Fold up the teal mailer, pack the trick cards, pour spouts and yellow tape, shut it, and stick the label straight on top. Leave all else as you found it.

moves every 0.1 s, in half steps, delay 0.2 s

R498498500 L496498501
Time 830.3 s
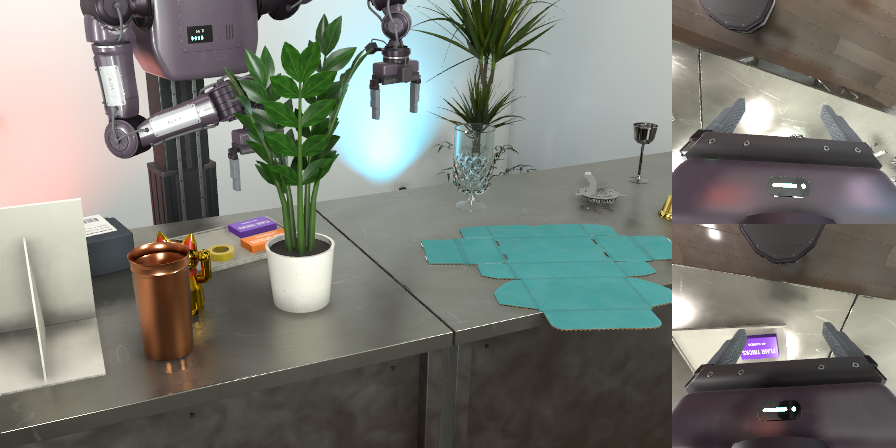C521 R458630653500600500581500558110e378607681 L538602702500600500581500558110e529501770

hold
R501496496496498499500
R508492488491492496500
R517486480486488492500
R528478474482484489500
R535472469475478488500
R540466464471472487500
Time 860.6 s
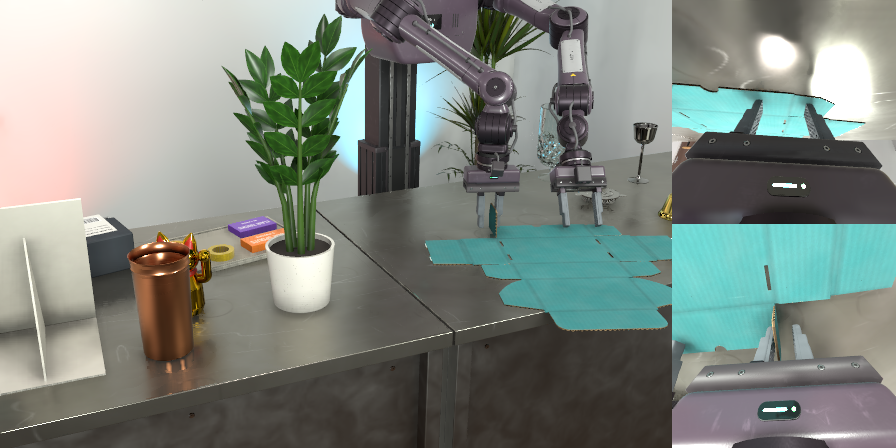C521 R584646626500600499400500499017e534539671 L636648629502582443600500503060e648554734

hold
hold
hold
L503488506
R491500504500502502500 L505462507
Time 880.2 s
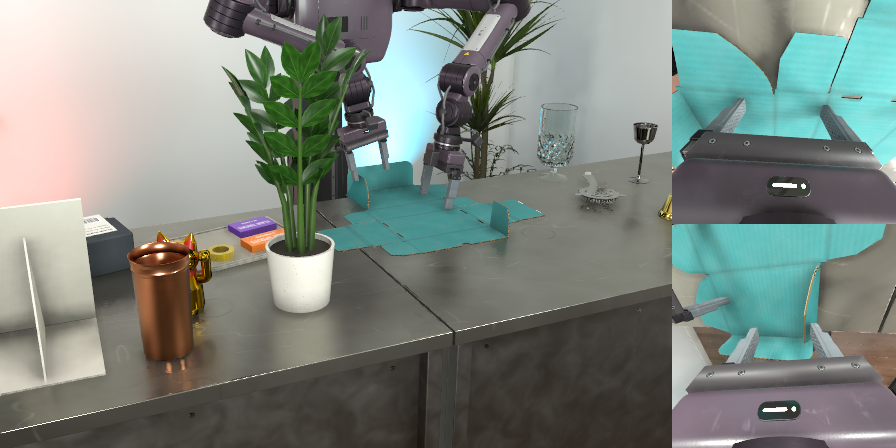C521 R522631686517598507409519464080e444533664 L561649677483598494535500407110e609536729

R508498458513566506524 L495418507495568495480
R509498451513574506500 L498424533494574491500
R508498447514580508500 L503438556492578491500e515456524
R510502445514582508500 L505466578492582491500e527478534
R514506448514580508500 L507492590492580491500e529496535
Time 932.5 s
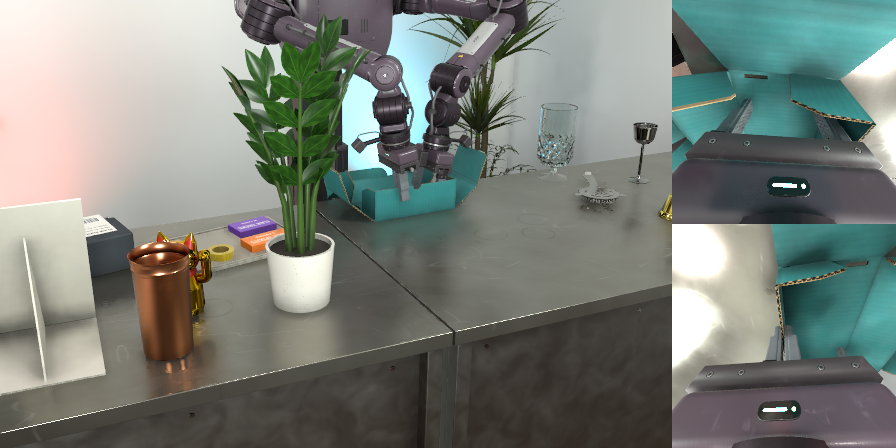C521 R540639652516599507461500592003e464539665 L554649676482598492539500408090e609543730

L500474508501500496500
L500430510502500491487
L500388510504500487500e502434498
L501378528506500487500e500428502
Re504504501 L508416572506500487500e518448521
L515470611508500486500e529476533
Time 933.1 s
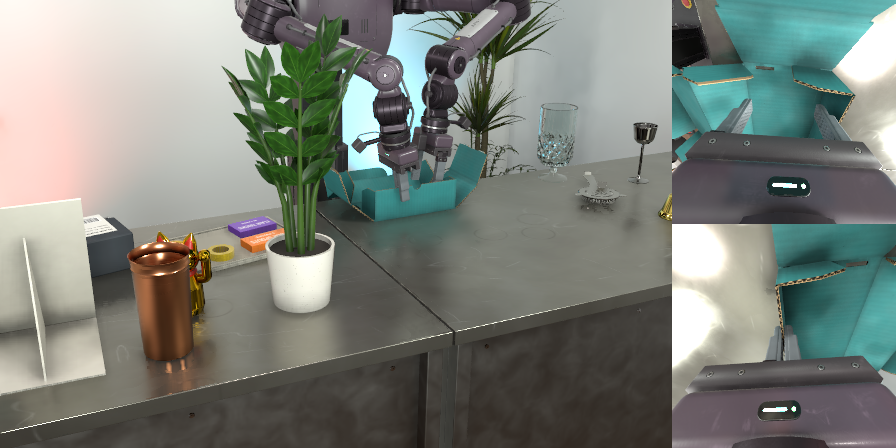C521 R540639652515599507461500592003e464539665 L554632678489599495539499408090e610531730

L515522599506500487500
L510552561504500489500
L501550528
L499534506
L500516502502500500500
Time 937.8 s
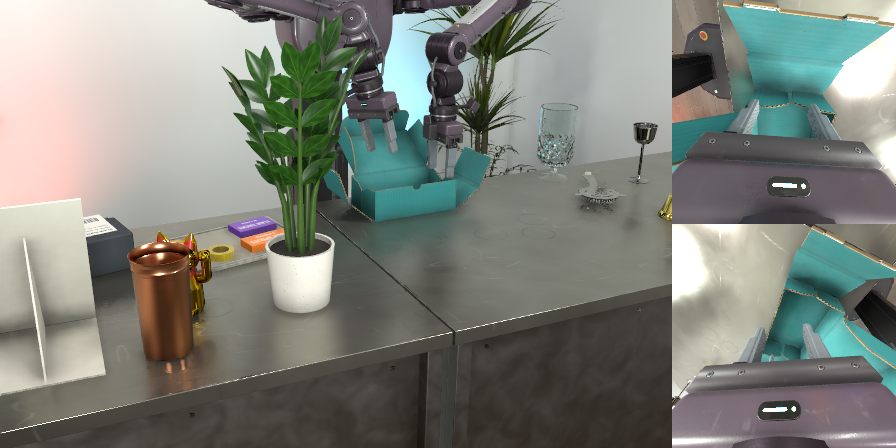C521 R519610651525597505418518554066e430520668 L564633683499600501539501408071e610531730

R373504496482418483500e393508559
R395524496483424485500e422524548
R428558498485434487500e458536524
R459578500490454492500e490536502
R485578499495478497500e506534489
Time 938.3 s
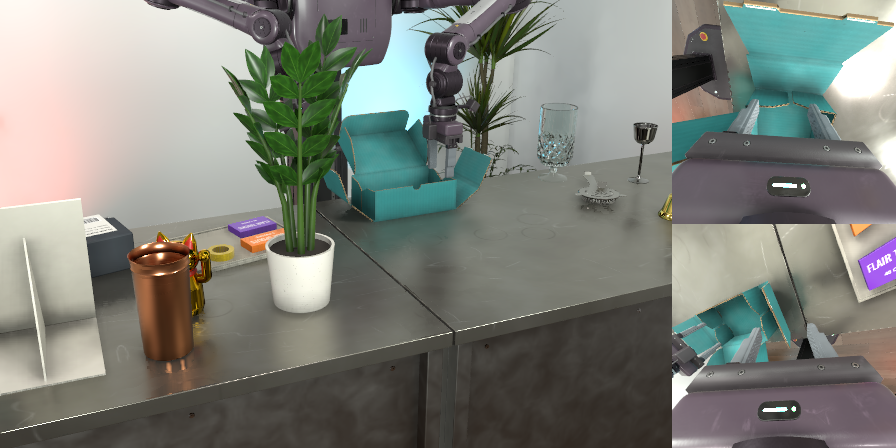C521 R486614650535593512409536480066e404525682 L564633683500600501539501408071e610531730

R527564511502494491500e517534482
R575544530510500476500e521532480
R604526541510502469500e525536481
R608516544509502474500e534530475
R597508540507500484496e542524474
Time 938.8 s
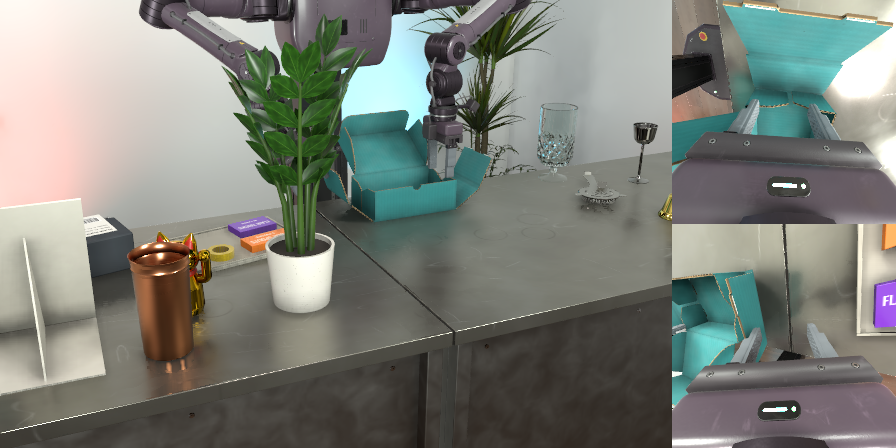C521 R493632654545587519420549467065e408534678 L564633682500600501539501408071e610531730

R580500533502500498500e544514473
R562498527496500509488e548502472
R549496521493500516500e554490471
R538500515490500522485e560486472
R522506510489500529500
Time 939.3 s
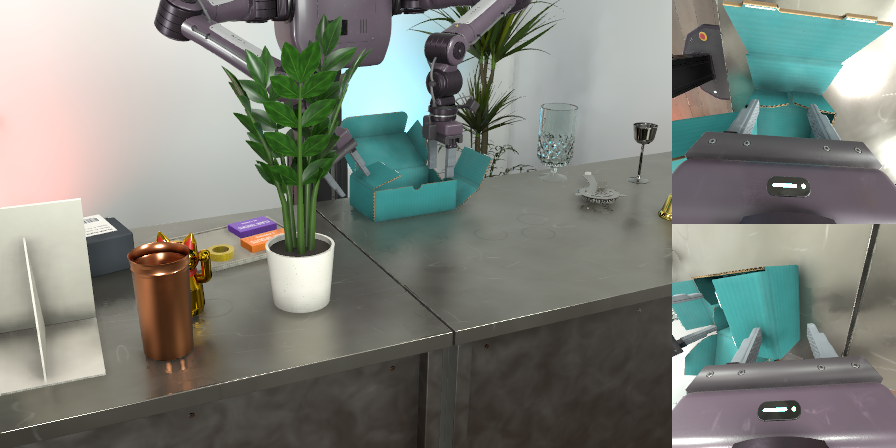C521 R515633663550584520422554468057e420536671 L564633682500600501539501408071e610531730

R511504504490500524500
hold
L500514500498500498500
hold
hold
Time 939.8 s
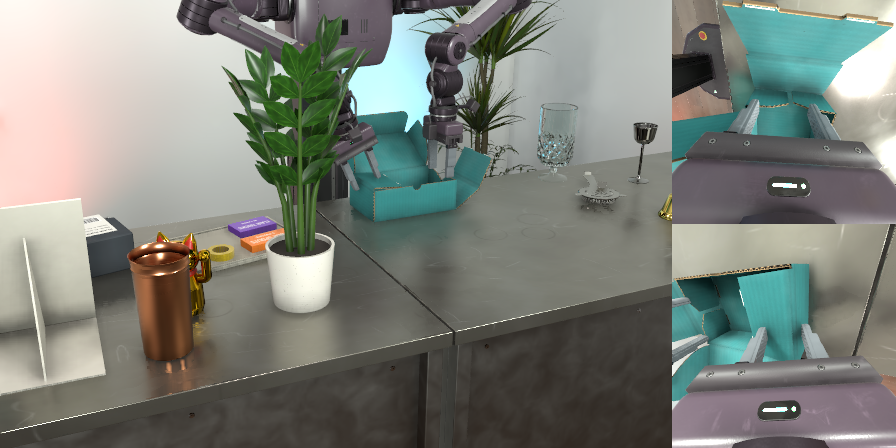C521 R519633664535592514414538465049e429534667 L564633682499600501539501408071e610531730

R500516500494500513489
R498530500491500526478
R498534500488500533500 L502514500
R494534499489500537500
R495534505508496539500
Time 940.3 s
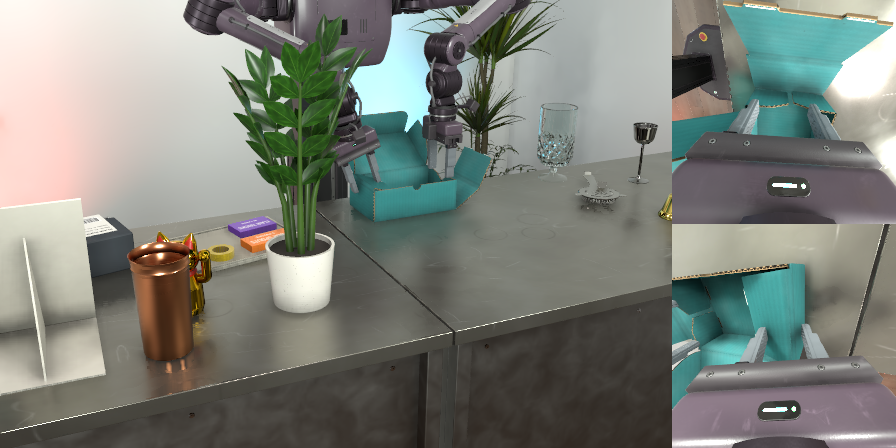C521 R518637664523597510410525464038e440533665 L564633682500600501539501408071e609531730

R492532510531496545491
R490526512546498540500
R491524518554500528490e612534523
R489520516542500516488
R493516516526498507500
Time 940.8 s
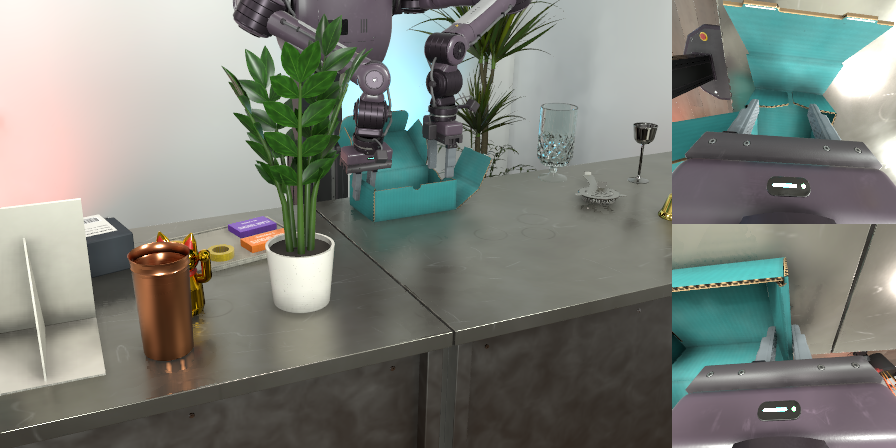C521 R516643665486594531407499463017e469537666 L564633682499600501539501408071e609531730

R493520516513500504500
R491524516
R492526512
R494526509502498502500
R497526507504498501500
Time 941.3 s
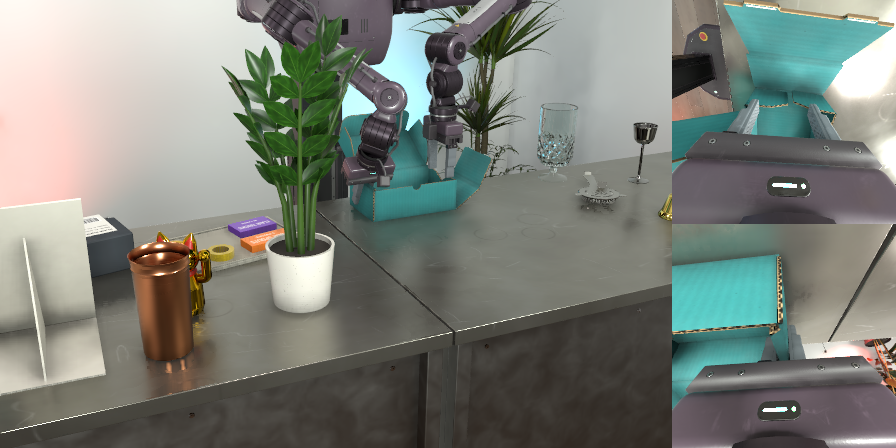C521 R514645666482587546407500463010e475541668 L564633682499600501539501408071e610531730

R497526505
hold
R497522507506500501500
hold
hold
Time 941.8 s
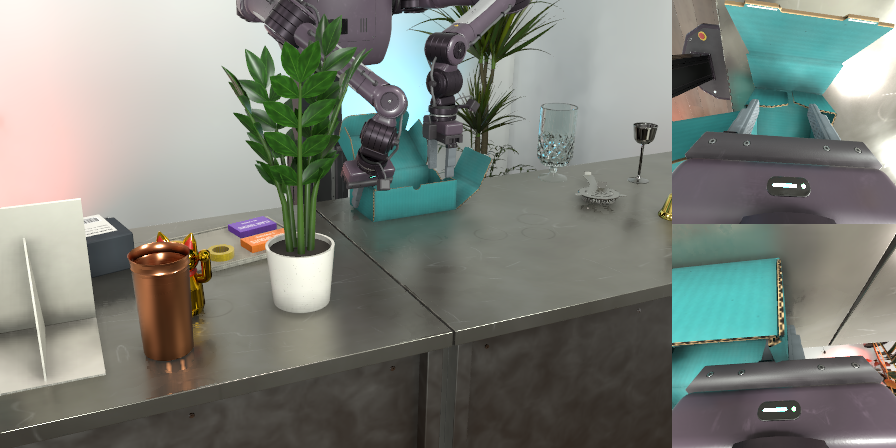C521 R514647666481587545407500462009e477542669 L564633682500600500539501408070e609531730

L500490500
L500464500
L500438498
L504426499498506500497e509452517
L522422506491536504500e527442544
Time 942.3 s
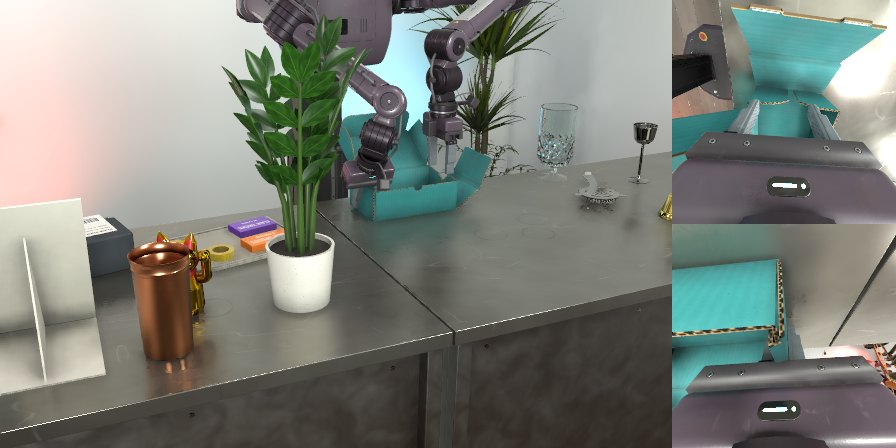C521 R514647666482588544407500463009e476542669 L564627682500600500539500408070e611527731

L541430514483568507500e550452578
L566456526480584510500
L586482534480590510500
L594498535480588510500
L592504533480588510500
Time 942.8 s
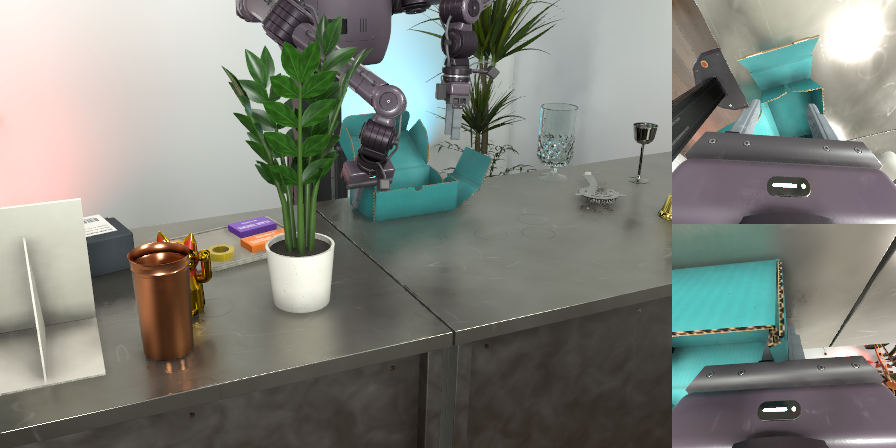C521 R514647666482588544407500463009e476542669 L575610687491599488488487402067e624519755

L581520529479586508500e520516584
L568540526479584508497e513522557
L544560516481576508500e508534521
L520574506485564505500e504534489
L504570499490538502500e500536480
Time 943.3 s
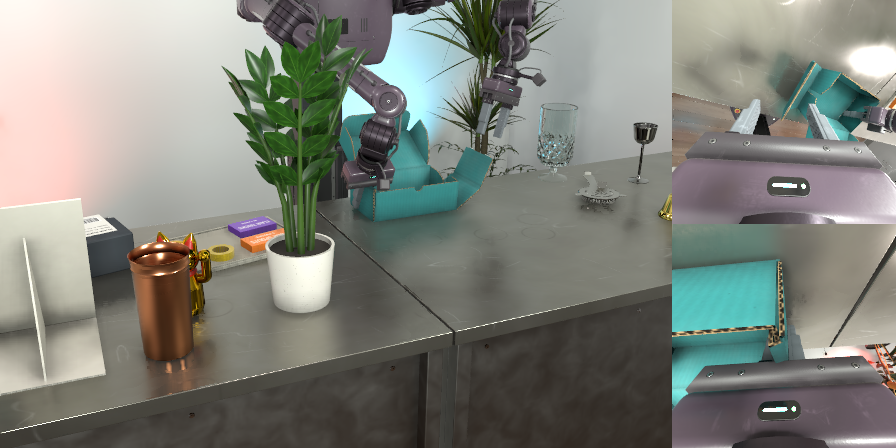C521 R514647666482588544407500463009e476542668 L598616696470594484424467445067e630526775

L491558496496512503500e501528482
L445536478493502516500
L392516458489500529500
L377512453489498529500
L385512455490498522497
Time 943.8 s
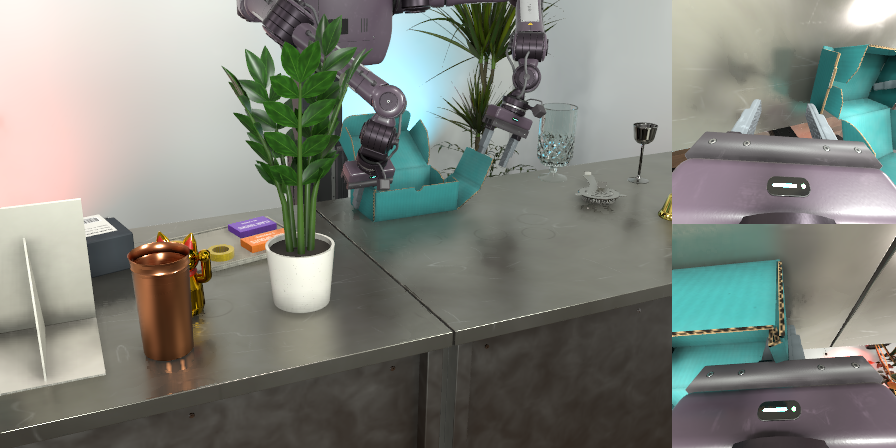C521 R515647666483588544407500463009e475542668 L591631693457589484417454468064e629534769

L408506465
L430500473502500498490e485500452
L445498478506500487500
L456502482506500480495
L469504488510502476500
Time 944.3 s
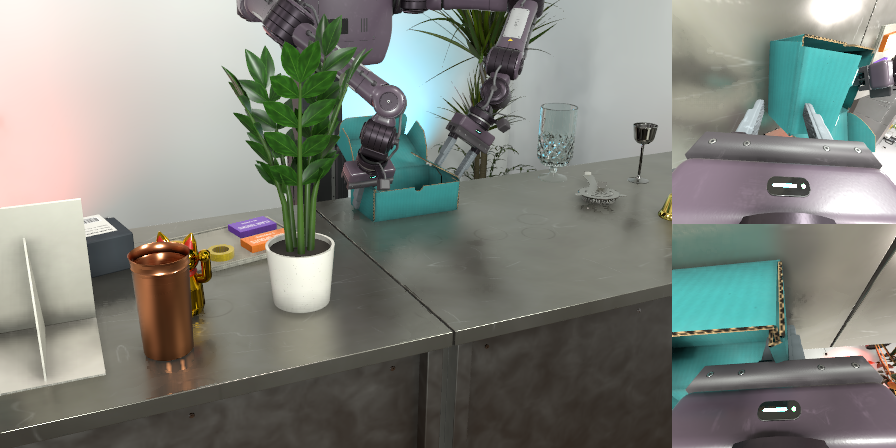C521 R515647666483588544407500463009e476542669 L566632683448583480423444469054e626537757

L482506493511500473500
L493504495508500480500
hold
L502502500
hold
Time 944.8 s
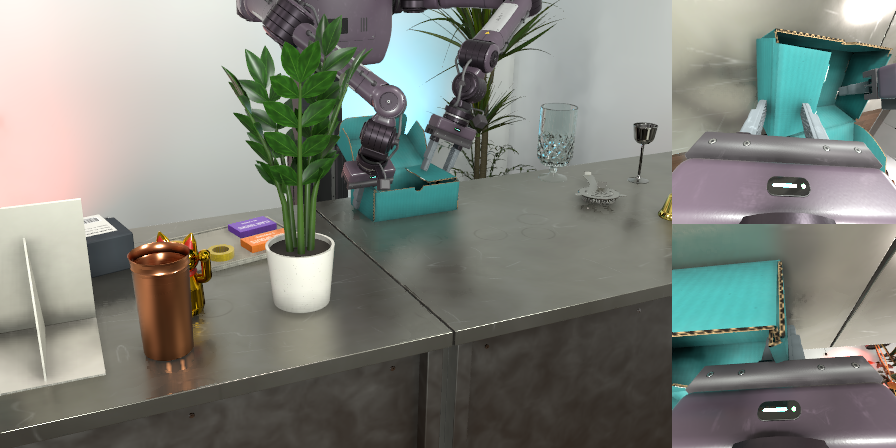C521 R515647666483588544407500463009e476542669 L560633681464592486414462467049e621535746

hold
hold
hold
hold
hold
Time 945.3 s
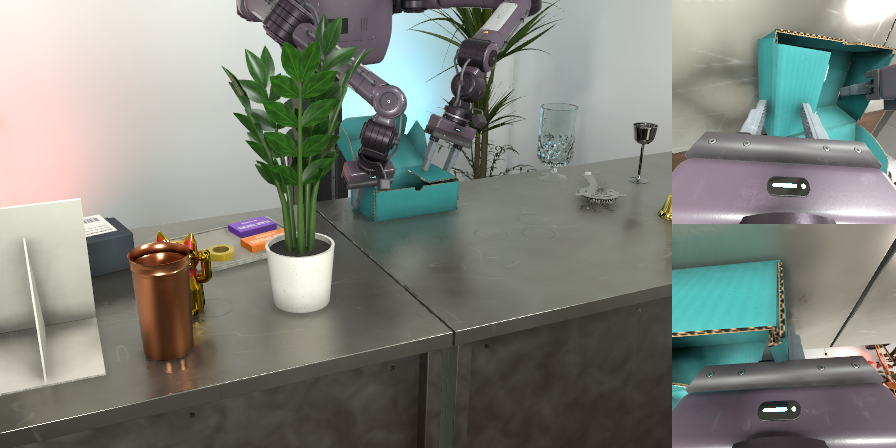C521 R515647666483588544407500463009e476542669 L560633681464592486414462467049e621535746

hold
hold
hold
hold
L500516500506500487489
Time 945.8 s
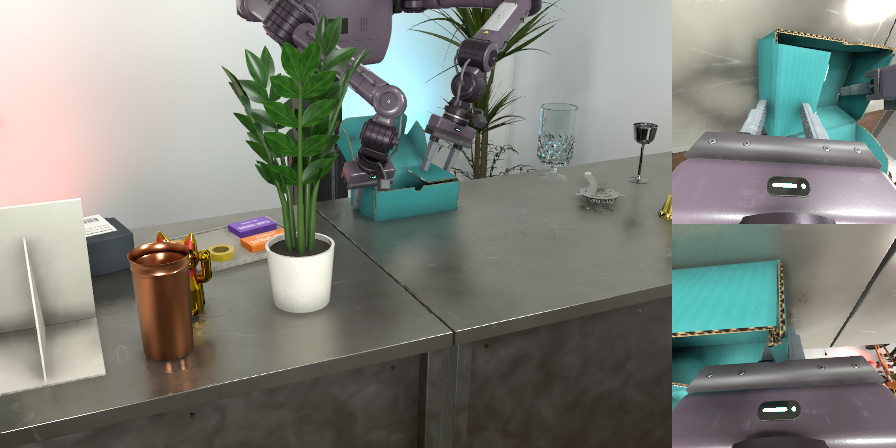C521 R515647666482588544407500463009e476542669 L560633681464592486414462467049e621535746

L500532500511500473478
L502536500512500467500
L504532501516500466500
L501532504534504477500
L498532511553504488490
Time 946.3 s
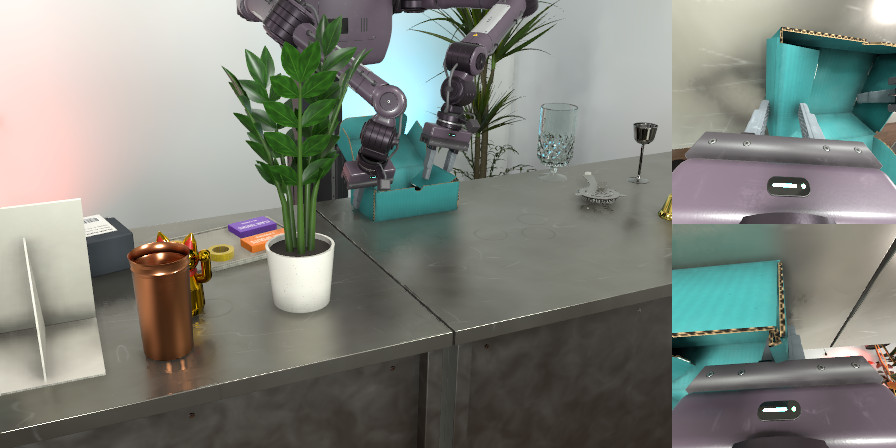C521 R515647665482588544407500463009e476542669 L562638682483598494408482464029e613534734

L497528515560502503500
L489526518558502517490e398532436
L493520518542500518500
L492516510523500512496
L494518509511500506500
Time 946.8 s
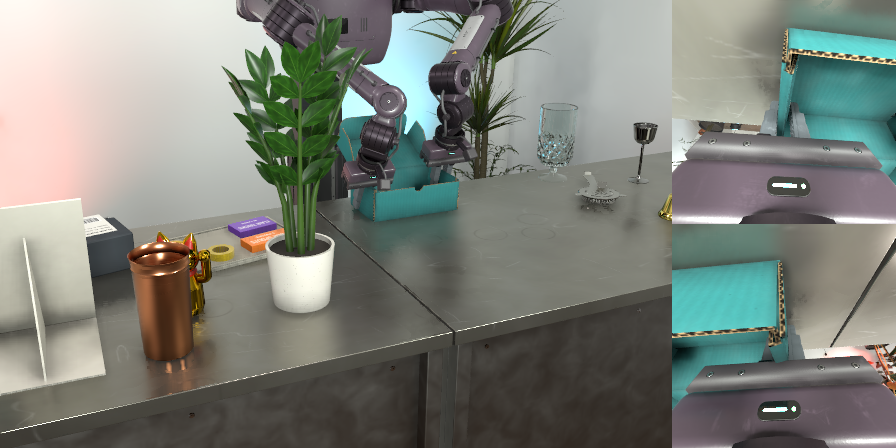C521 R515647665482588544407500463009e476542668 L563643685485590540407501463013e590539715

L494520509
L495522507
L495522505500500502500
L496522501503500504500
L496524501
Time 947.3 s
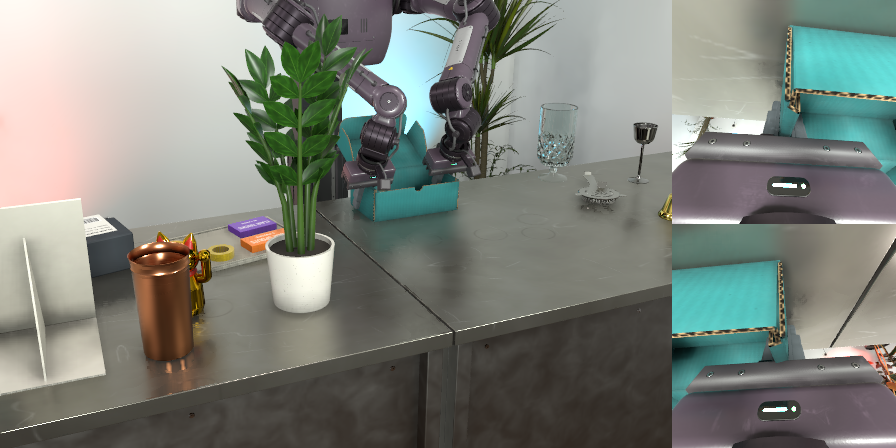C521 R515647665482588544407500463009e476542669 L563646686482587547407500463010e586542714

hold
hold
hold
R492508510511500504513 L496508503505500503512
R492500510 L496502503
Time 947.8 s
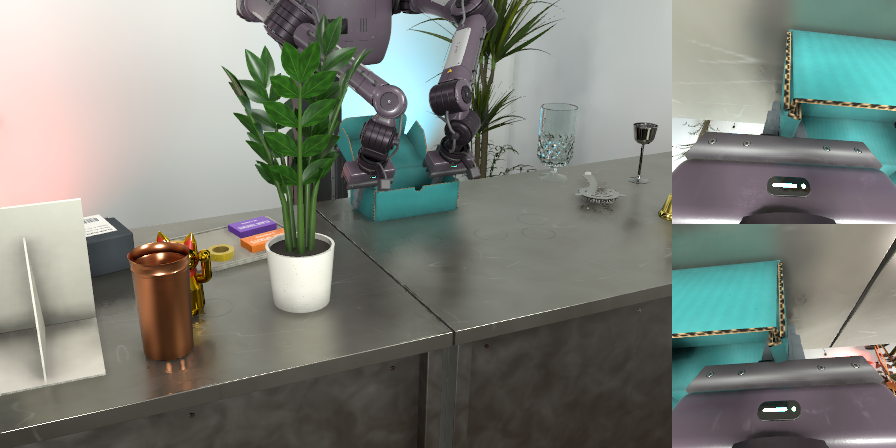C521 R515647665482588544407500463009e476542669 L563647686482587546407500464010e586543714

L494500503
R492498510504500501500 L496498503503498504500
R494484503489500498500 L500480500491500496500
R497462494472500493500 L505460493475502487500
R504440487457500488500 L506440487460502481500
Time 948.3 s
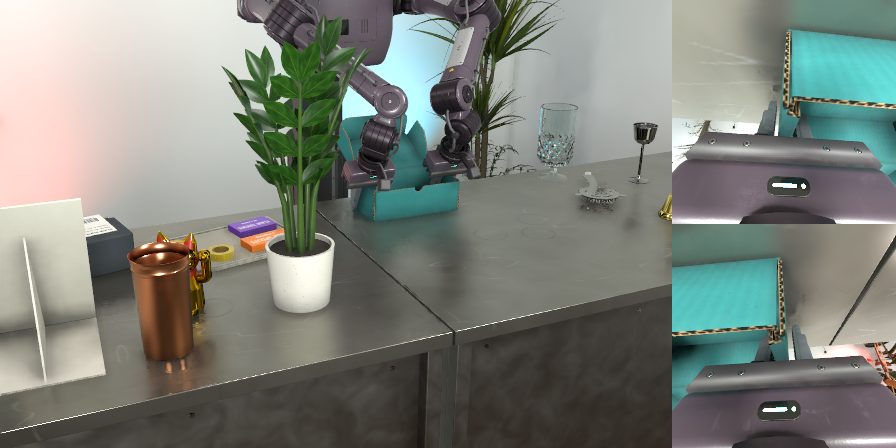C521 R514646665482588544407500463022e472540667 L563646685483588545407500464022e590540715

R508430486448502486500 L507432482451502477500
R508436488450502485500 L507436482453502479500
R508448486459500490500 L505448483464502481500
R506472491474500503500 L502472487482502481500
R506494497489500514478 L498492492501502482478
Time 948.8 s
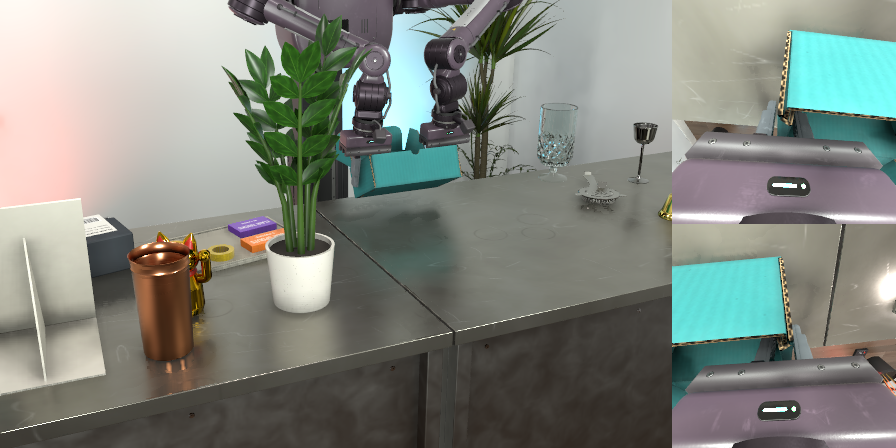C521 R516631662494600504407496465023e455525665 L565630680502600508406504465022e605525726

R504502499496500513500 L497502496504500489500
L492500500501500496500
hold
L486496503
hold
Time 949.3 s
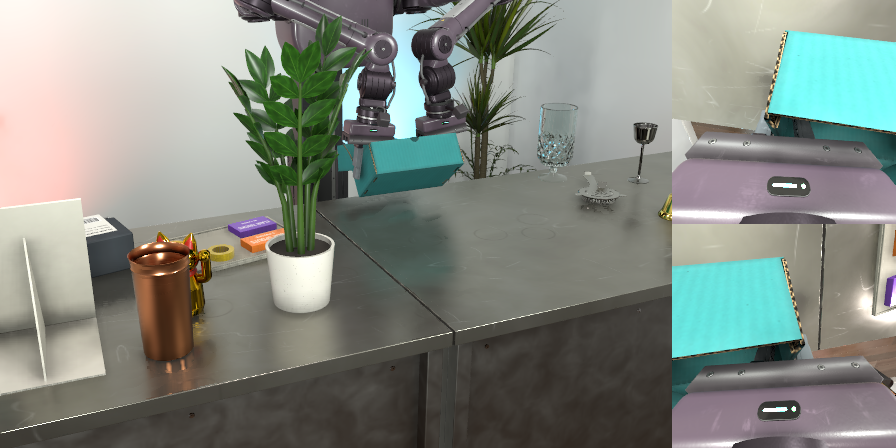C521 R516629659488599496407487466017e459524665 L567629679512599505408513464017e602524724

hold
hold
R510510508 L489510498
R508520509 L488520500
R506522509 L488522500
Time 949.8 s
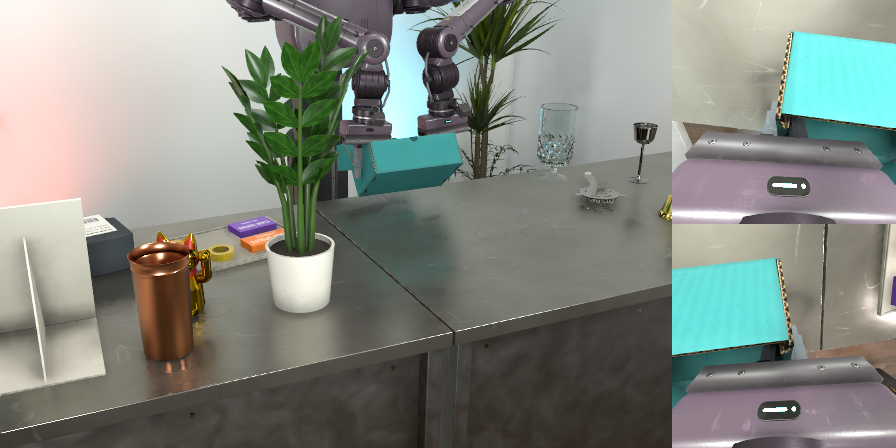C521 R516629660493600497406492467013e456525665 L566629679508600503407508464012e604525725

R506520509 L488518500
R508518509 L488516500
R508514509e556504505 L490512500
R508508509e554498506 L490506500
Le459498469
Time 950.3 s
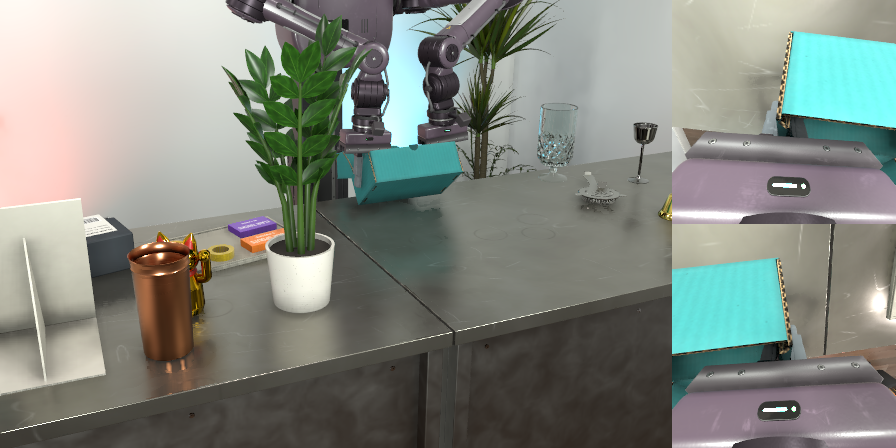C521 R516635660493600497406493467012e457528664 L566635679507600503407508464012e604528725

hold
hold
R504506511505496515500 L488504502513502493500
R503510514513496516500 L487508507522502498500
R501516516521498516500 L487514509527502501500
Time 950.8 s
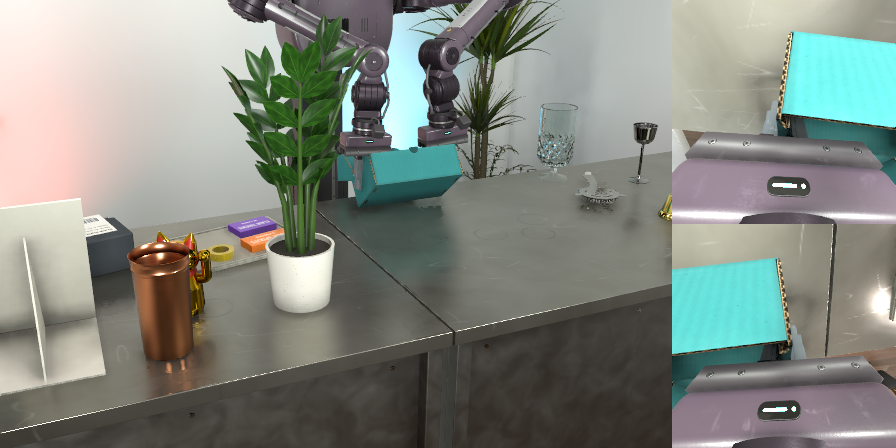C521 R516635660493600498406493467012e458528664 L566635679507600503407507464012e603528724

R499520518528498517500 L488518512532502506500
R498522521532498516500 L489522514534502508500
R494526522532498516500 L491524518536500509500
R492532522531498514500 L492530522534500510500
R492538520529498513500 L492536522530500508500
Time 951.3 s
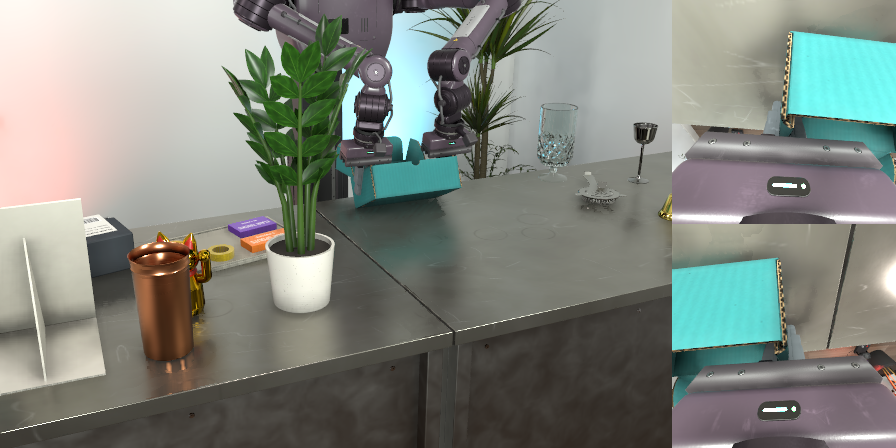C521 R515639663489596526406498466009e464534665 L565639681492596527406502465009e597534719

R492538520522498508500 L494538520522500508500
R489540518515498505500 L495538517516500507500
R491540516506498501500 L495538515
R492538512 L498538511
R496530509 L500530508494500499500
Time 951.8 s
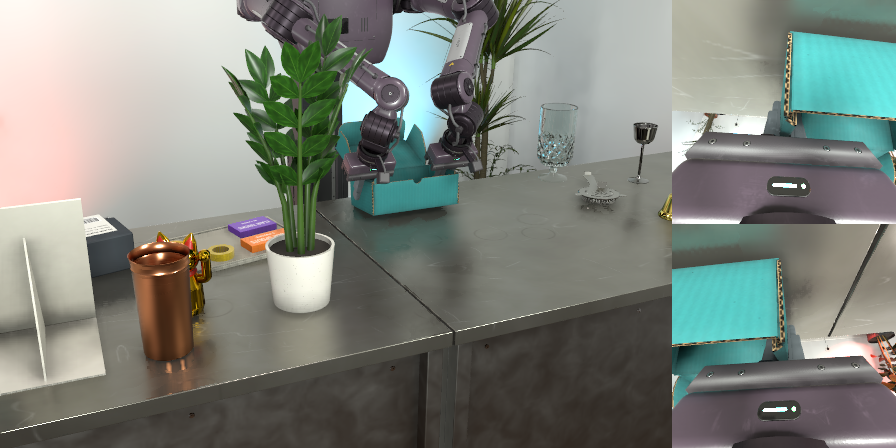C521 R515643665482585550406500465009e477541669 L564643684482584550406500465009e582543712

R494532509498500498509 L500532508496500501509
R494532511498500498490 L500532508496500501490
hold
L500530510498500500509
R494532511
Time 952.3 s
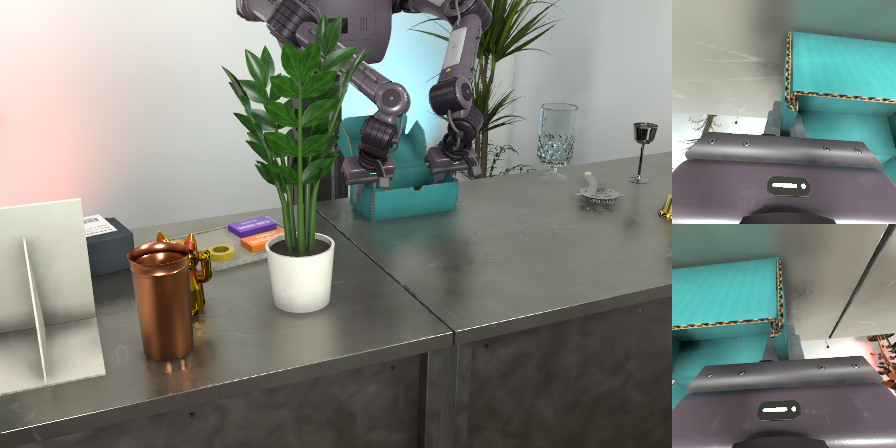C521 R514644665482585549406500466008e477542669 L563645684482585549406500466009e582544712

R494526511500498498509
R494526511500498498490
hold
L500510508
hold
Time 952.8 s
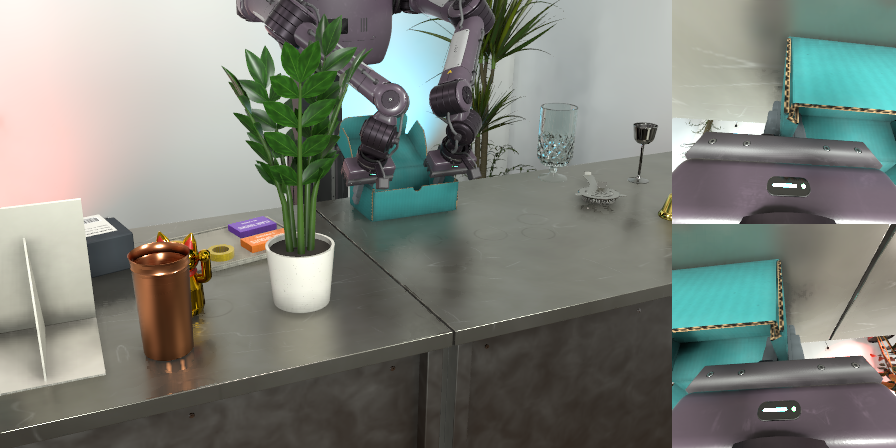C521 R514644665482586548406500465008e477542669 L563646684483586547406500465009e583544713

hold
hold
R494518511 L500506508
R496508511500500500510 L500504508502500502504
R496506511500500500505
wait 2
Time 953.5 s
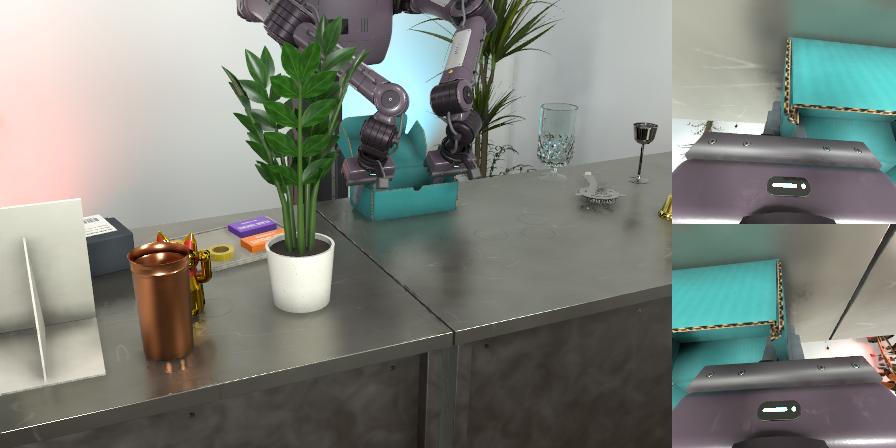C521 R514645666482586548406500465014e476542668 L563646684483586547406500466009e585543713

R498500502
hold
hold
R498506502
R498514502
R496516503 L500510510
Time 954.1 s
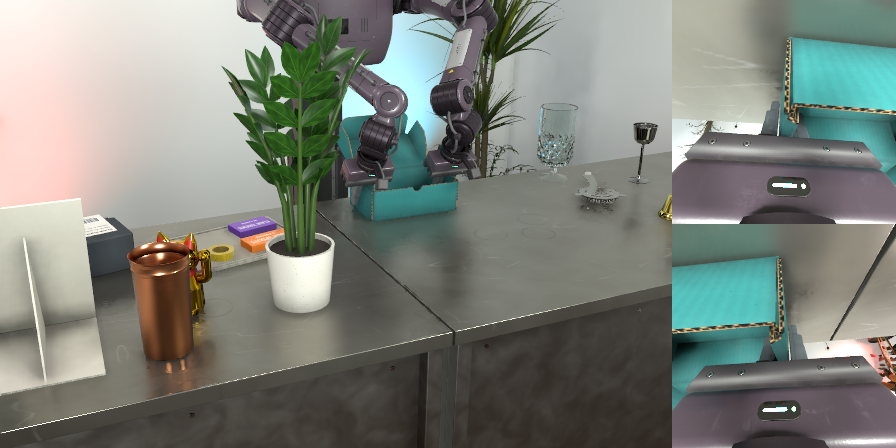C521 R514645666482586548406500465013e475542668 L563646684483587547406500465013e585543713

R496518503 L500516510
R497522505 L500522508
R495526505 L500524510
L500524510
hold
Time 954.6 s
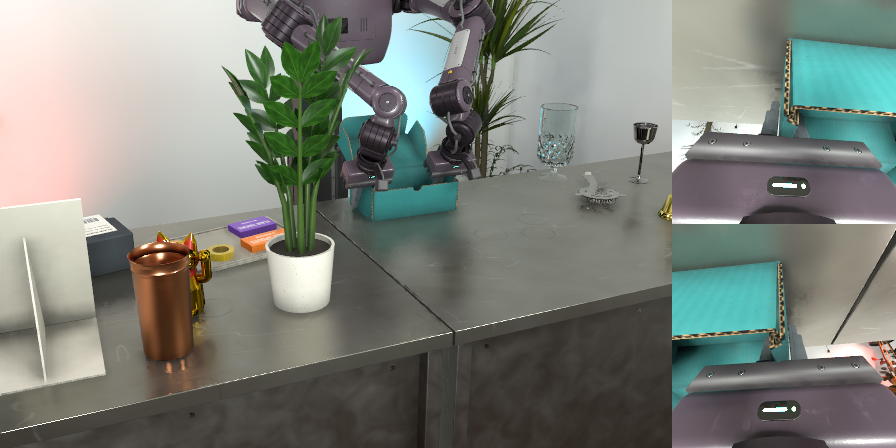C521 R514647666484587546406500466013e475543669 L563647684483587546406500465013e584544713

R493522507
hold
hold
hold
L499518515511500504500
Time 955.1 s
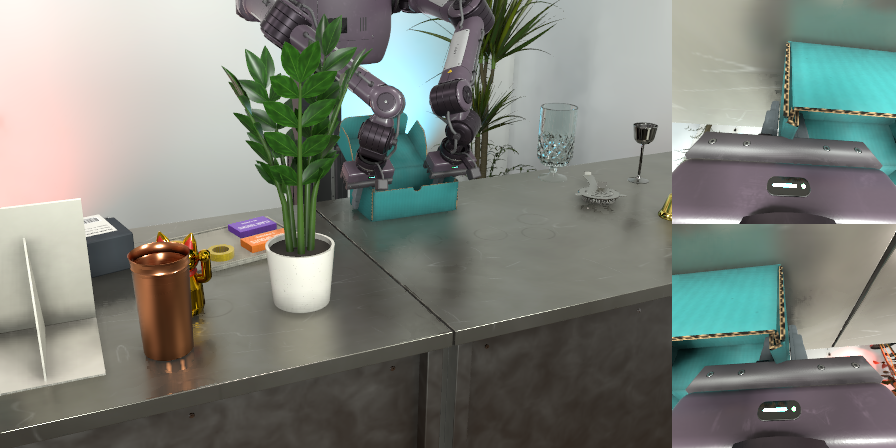C521 R515648666484588544406501466013e475543668 L563647683483588544406500465013e584544713

R492520510513498506500 L499520515513500504500
R492522510516498507500 L499520516515500505500
R490524512518498509500 L497522517518500507500
R490526512518498509500 L498524519517500505500e455528486
R490526512518498509500 L499526516517500505500e457520490
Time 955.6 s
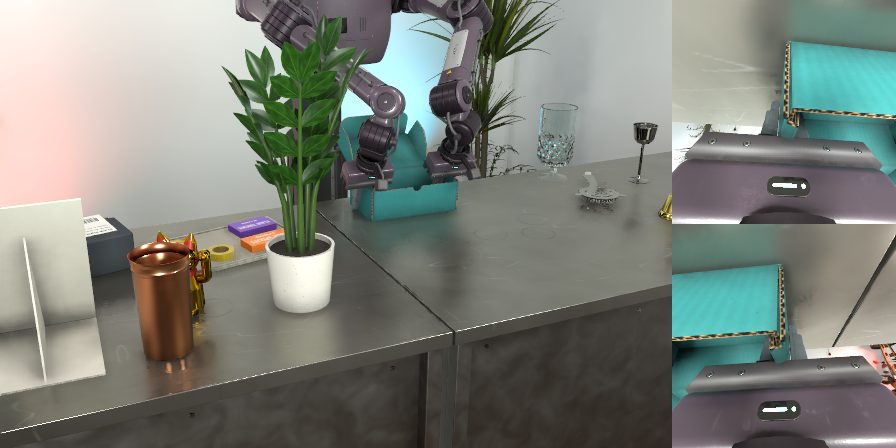C521 R515647666484588545406501466013e476544669 L563647684482587546406499465013e581545712

Le458524492
hold
hold
hold
R490524510511498506500 L501522514511502504500
